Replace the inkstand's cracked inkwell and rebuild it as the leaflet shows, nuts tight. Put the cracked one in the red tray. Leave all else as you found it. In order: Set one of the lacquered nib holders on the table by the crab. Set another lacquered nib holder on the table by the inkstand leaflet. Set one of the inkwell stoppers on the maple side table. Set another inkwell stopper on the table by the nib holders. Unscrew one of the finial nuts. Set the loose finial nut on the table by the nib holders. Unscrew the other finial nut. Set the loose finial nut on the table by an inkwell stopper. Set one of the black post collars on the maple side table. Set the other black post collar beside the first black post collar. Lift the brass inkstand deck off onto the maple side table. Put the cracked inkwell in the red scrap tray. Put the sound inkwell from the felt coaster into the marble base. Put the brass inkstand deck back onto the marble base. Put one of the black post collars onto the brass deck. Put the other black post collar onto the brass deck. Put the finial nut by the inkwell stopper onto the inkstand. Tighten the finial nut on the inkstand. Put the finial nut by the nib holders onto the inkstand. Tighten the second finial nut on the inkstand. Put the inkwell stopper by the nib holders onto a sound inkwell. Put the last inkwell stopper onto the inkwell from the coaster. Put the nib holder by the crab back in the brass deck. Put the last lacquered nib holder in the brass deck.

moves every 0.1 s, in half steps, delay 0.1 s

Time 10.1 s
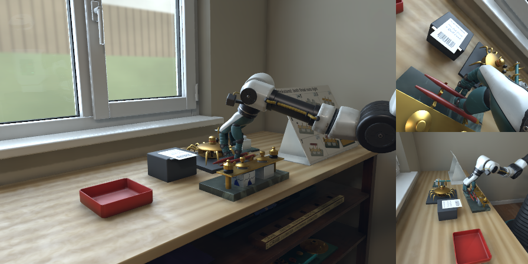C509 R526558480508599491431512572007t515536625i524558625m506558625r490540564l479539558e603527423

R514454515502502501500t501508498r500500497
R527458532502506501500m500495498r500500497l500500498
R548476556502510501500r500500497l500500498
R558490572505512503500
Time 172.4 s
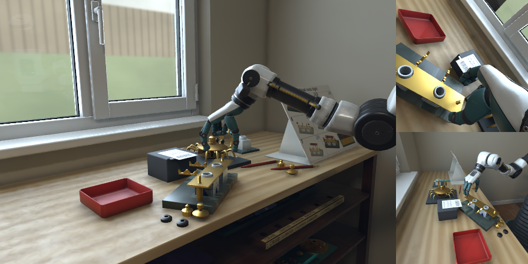C509 R516549473500600500405500533070t515504625i524589626m507589626r490540566l479539560e602526424

hold
hold
hold
hold
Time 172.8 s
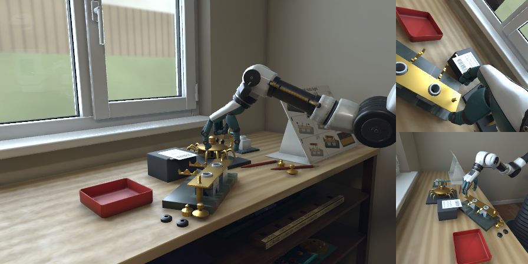C509 R517549475500600500406500533070t515504625i524589626m507589626r490540566l479539560e603525426

R501516498t500503500i500499500m500498500
R502534499502498499500t501513500i500494500m500493499r500500498l500500498
R503542497t500505500i500498500m500497499r500501500l500500499
R501536498t500498500m500501500r500500501l500500501
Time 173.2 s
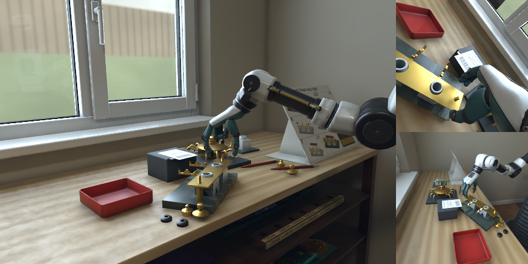C509 R517553476500600500405500532058t516511625i524586626m507584625r490540565l479539559e604525426

R501532498l500500501
R502526499
R503514497
hold
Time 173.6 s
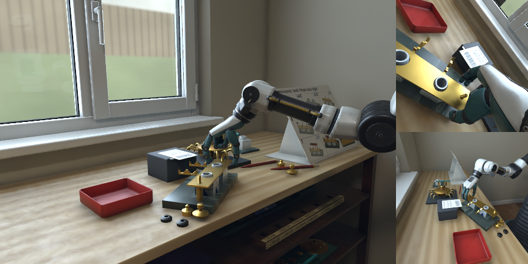C509 R517560476500600500405500532065t515507625i524587626m507587625r490540566l479539560e605527424

R501496498
Rt500505500i500495500m500494500
Rt500511500i500489500m500488500
Rt500511500i500489500m500488500
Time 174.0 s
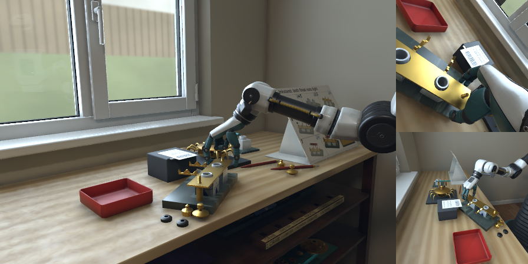C509 R517561475500600500405500532059t515510625i524584626m507583625r490540566l479539560e605527424

Rt500510500i500488500m500495500
Rt500504499i500498499m499497499
Rt501517497i499493498m499492497r500500498l500500498
Rt502528493i498487497m499486495r500500497
Rt502530493i498484498m500485496r500500497l501500497
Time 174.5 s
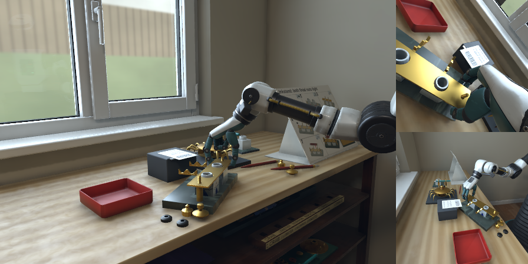C509 R517561475500600500405500532049t515514625i524579625m506579625r490540566l479539559e605527424

Rt502529492i498481497m500484496r500500497
R503492497501502502500i499481496m500490499r500500497l501501497
R509492494501508502500i499480496r500500497
R520492491500514500500t500519495i498481495r500500497l500500498
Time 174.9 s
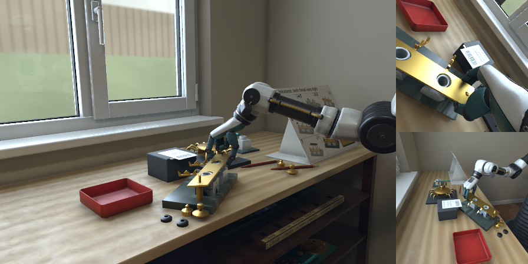C509 R518561475500600500405500532025t516529622i523573625m506566623r490540562l479540556e605527424

R532496488499518498500i498482495m500489496r500500497l500500498
R544498486499524498500t500511497l500500498
R552502484497526497500t500503500i499490499m499488496r500501498l500501498
R559506487497528495500t500502500m499486495
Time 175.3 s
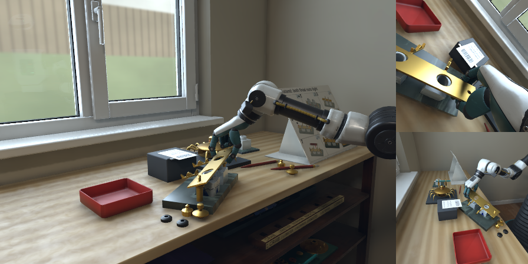C509 R520559474498600501410497543019t515536620i524568624m507572626r491540558l479540553e610531423

R560506491497528495500t501504500i498488498r499501499l500501499
R561506496498528494500r499501499l500501499
R562506500498526494500t502506499i499490497
R563506504498524494500
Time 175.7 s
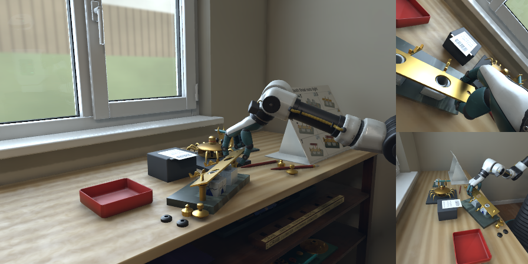C509 R530559472497600501419497559023t515532622i523568625m508574626r490541557l478541551e618535421

R562504507497520495500t502505499i499492498r500502499
R565506512498518494500
R562506515498514494500t500506498m498482493
R560508517498512494500t500508497m499493497
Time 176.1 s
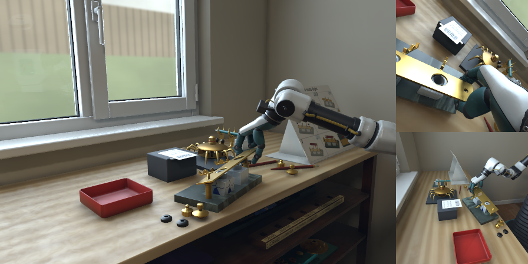C509 R539559474497600501427497569020t516534622i526572625m507567624r490543556l478542551e628536423

R556508516497508495500t500504498i497484497m500502501
R544498517t500501501i499495500m500505504
R536496520499502498500t499485505i501507502m500509504r500498507l501498506
R530498519
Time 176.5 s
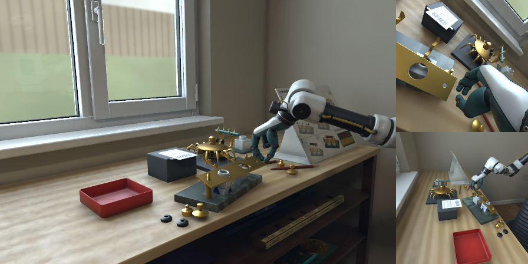C509 R550560478499600500431499573006t516540620i523561623m506561622r490543556l478542551e639534429

R520498511
Rr500500502
Rr500500502l500500502
Rt500504500i500499500m500498500r500499504l500499503
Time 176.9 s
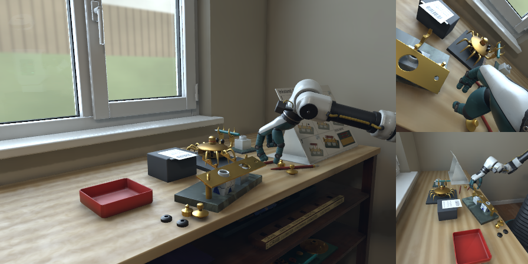C509 R554560481500600500432500573027t515526624i524568625m506568625r490541563l479540557e644531433

R499480498t500506500i500497500m500496500r500499503
R499458498m500496500
R486440487502498499500t500504500i500497500m500496500
R468436471501496498500t500504500i500496500m500496500
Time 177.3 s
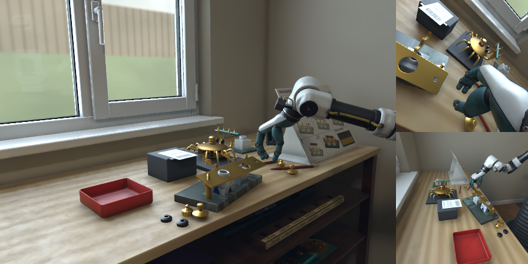C509 R554557480500600500432500573019t515531624i524565625m506565625r490540566l479539560e643530434

R442444453503494497500t500504500m500496500
R423454442505494495500t500504500i500496500m500496500
R412470432505492495500t500503500i500496500m500496500
R409476429505492495500i500496500
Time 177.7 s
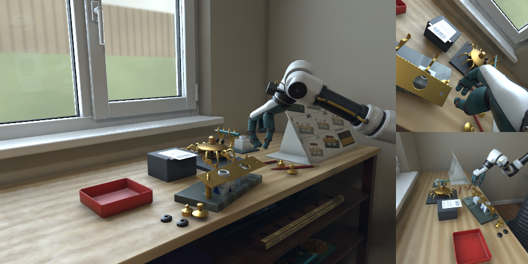C509 R544547473502600502429499571010t515535624i524561625m506560625r490540566l479539560e627534427

R411484430505492495500i500501500m501500500
R411486430505492497500t500506498i499499499m500498499r500500499l500500499
R411492430503494497500t500501499i499500500m501500500r500501500l500501500
R411498428503494497500t500506498i499497500m500497499r500500499l500501499
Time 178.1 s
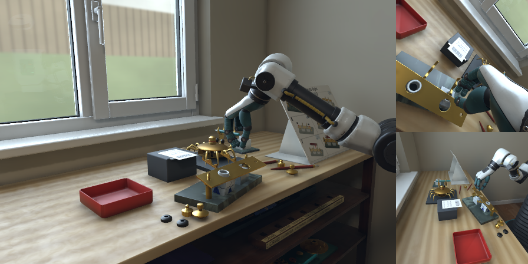C509 R526544460505600505425500567005t516538624i524559625m506557625r490540566l479539560e603534408

R411502428505492497500t501510497i499494499m500495498r500500497l501500497
R411508428505492497500t501514495i499493498m499494497r500500497l501500497
R411514430505492497500m499495498r500500497
R414522432505494497500t499492503i501501501m500503502r500500502l500500502
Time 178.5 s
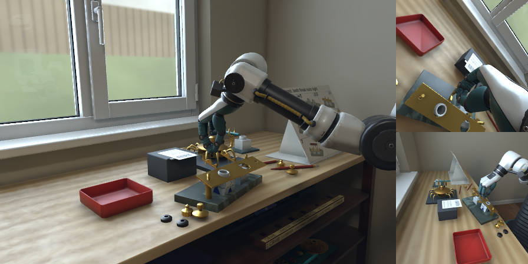C509 R508545446507599508422501563000t516546622i523555624m506554623r490540563l479539557e588528394

R417534435505492497500r500500502l500500502
R422546440503492497500r500500502
R440560454503494497500r500500502l500500502
R462566466503494497500
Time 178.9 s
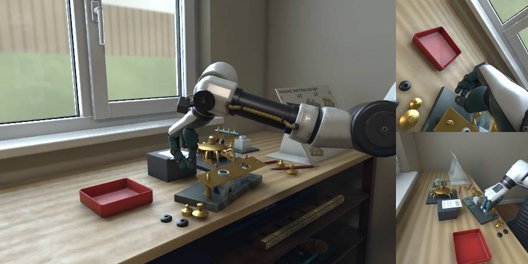C509 R491552433510599512419502559002t515539624i524556625m506556625r490540565l479539558e579520386

R483552482l500500501
R496524493
hold
hold
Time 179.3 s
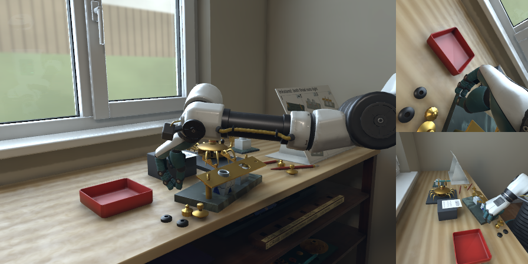C509 R486562429512598513418502557003t515538625i524556625m506556625r490540566l479539560e576518384

hold
R502516501
R503532505
R503542505
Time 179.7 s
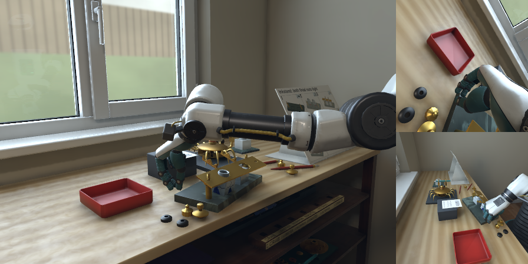C509 R486562429511598513418502557003t515538625i524556625m506556625r490540566l479539560e577518384

R503532503
R502528501
R504522499
R505512505
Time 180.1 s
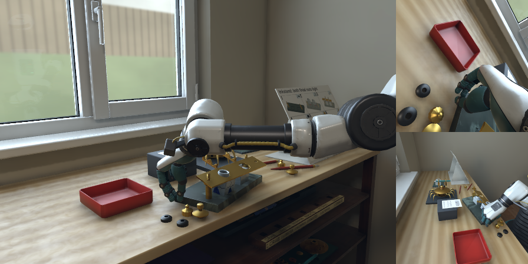C509 R486570431512598513418502557003t515538625i524556625m506556625r490540566l479539560e577519386

R509502510
R512496513
R514496515
R521496524
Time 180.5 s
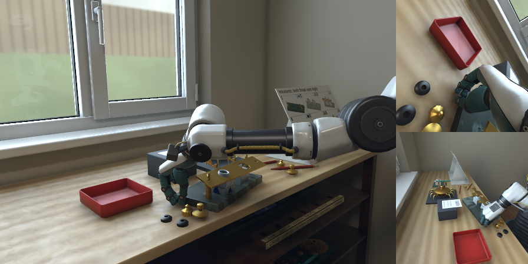C509 R487572432511599513417502556003t515538625i524556625m507557625r490540566l479539560e578520387

R528496534
R534496545
R538498552m499497499
R537500546m498495498
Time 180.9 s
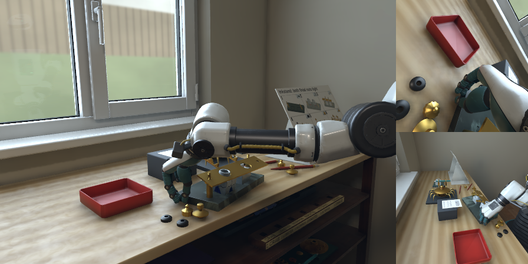C509 R490572435510599513417501556005t515538625i524556625m508560627r490540566l479539560e580522388

R536500544m498493498
R536500542m497492497
R536500542m497491497
R536500542m497490496
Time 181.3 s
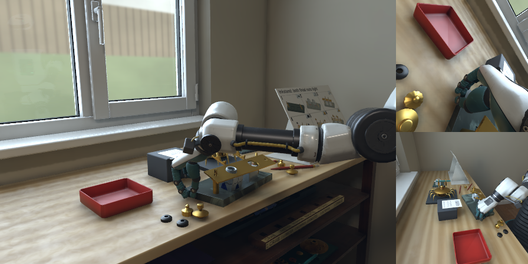C509 R494572442510599513417501556006t515538625i524556625m508561627r490540566l479539560e584525392

R535500540m498489496
R532500537
R528500530m499489495
hold
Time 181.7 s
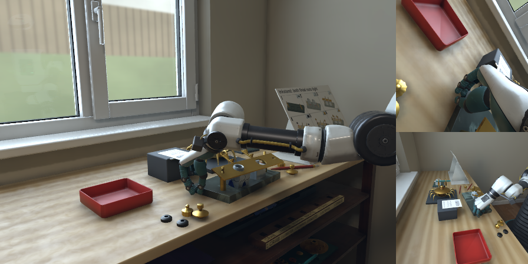C509 R499572448510599513417501556005t515538625i524556625m506559627r490540566l479539560e587527395

R516498512m499489495
hold
Rm498489495
hold
R507496502
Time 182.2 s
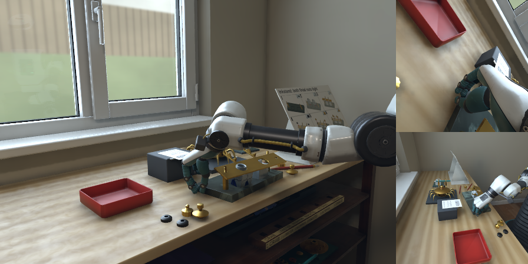C509 R500572450510599512417501556004t515538625i524556625m507558626r490540566l479539560e588528396

R499492498m499488494
R497478495t500488500i500511500m499500495
R498458494t500477499i500523500m499515496
R501434496503504503500t500471499i500529500m499527499
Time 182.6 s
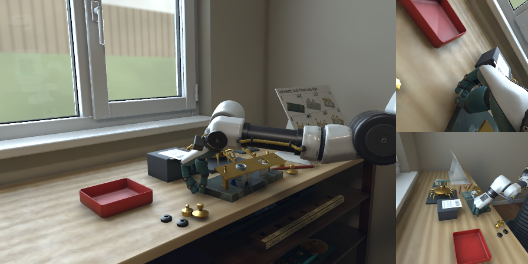C509 R499571449511599513417502556006t515535625i524559625m505554623r490540566l479539560e587527396

R501414498503508510500m500529502
R512404499504512514500m502517503
R528400505504514514500
R553418511504514515500
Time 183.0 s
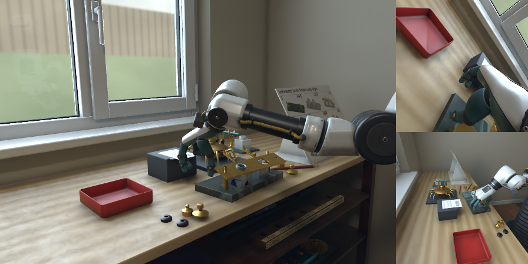C509 R500556450506599514420496560064t515507624i524587625m505586624r490540566l479539560e587527395

R578442521502514516500
R598476526502514516500
R607494530504516515500
R607508530504516515500
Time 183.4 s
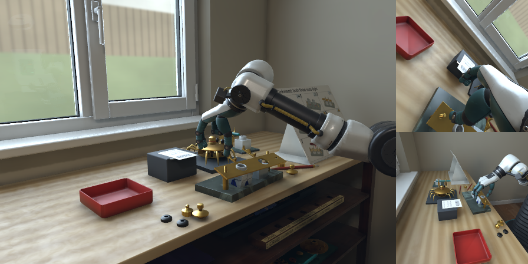C509 R513545453496599516427486567066t515506624i524587625m506588625r490540566l479539560e596534396

R607516528504514515500
R591522524504512514500
R571530519503512512500
R546526511500508508500
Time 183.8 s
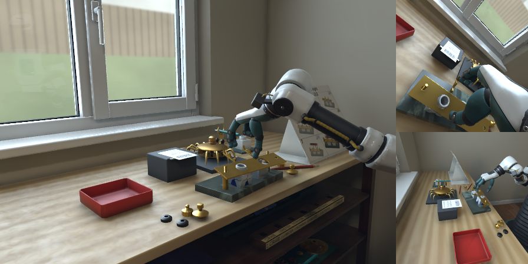C509 R533548459487597520436477574066t515506624i524587625m506588625r490540566l479539560e618543401

R522514505501504504500
hold
hold
hold
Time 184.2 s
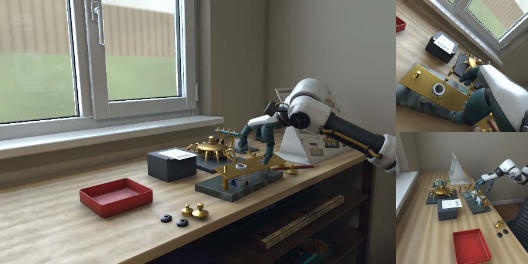C509 R539552461484597521440474576066t515506624i524587625m506588625r490540566l479539560e627544402

R499520498
R498540501498500501500
R497550503
R495540505498498501500
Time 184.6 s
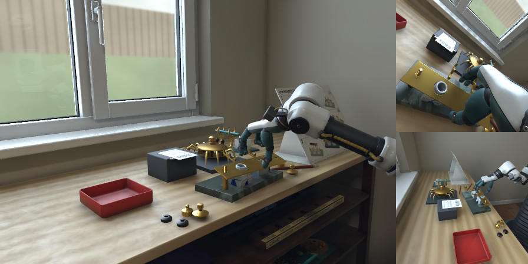C509 R539556461485597520440475576066t515506624i524587625m506588625r490540566l479539560e628545401

R495534505
R495530503
R496516501
R499506498
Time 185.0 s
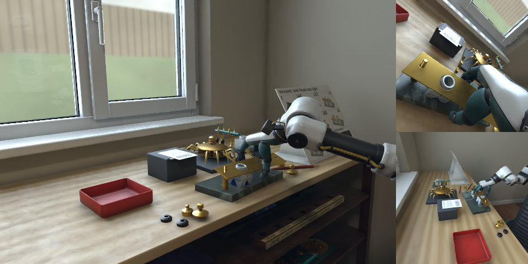C509 R537564463485597519439475576066t515506624i524587625m506588625r490540566l479539560e629545401

hold
Rt500508500i500494500m500494500
Rt500514500i500488500m500488500
Rt500514500i500488500m500488500
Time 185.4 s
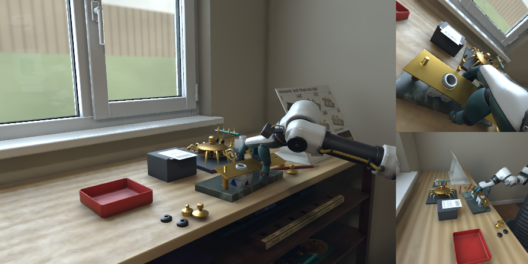C509 R537565463484597519439475576063t515508624i524586625m506586625r490540566l479539560e629545401

Rt500511500i500488500m500488500
Rt500509500i500489500m500488500
Rt500498500i500499500m500501500
Rt501501499i499499499m500502499r500500499l500500499
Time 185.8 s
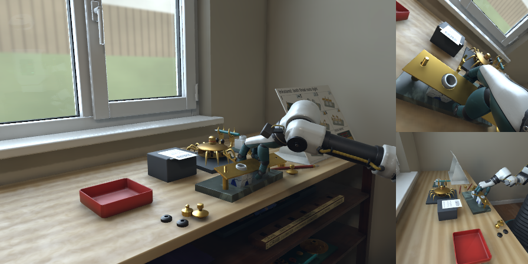C509 R537565463484597519439475576032t515523624i524572626m506570625r490540566l479539560e629545401

Rt501510497i499495498m500499498r500500497l500500497
Rt502519495i499490497m500492497l501500497
Rr500500497
Rt501515497i499488498m500493499r500500497l501501498
